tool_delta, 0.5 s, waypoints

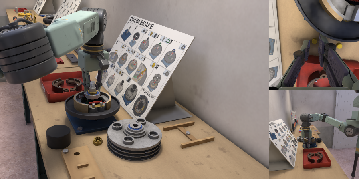R -114 373 826, 0 100 0, -83 0 -56, 19. Base. Camera 410, 3 39 92, 100 -7 0

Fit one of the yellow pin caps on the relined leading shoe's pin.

R502501516 B500500500
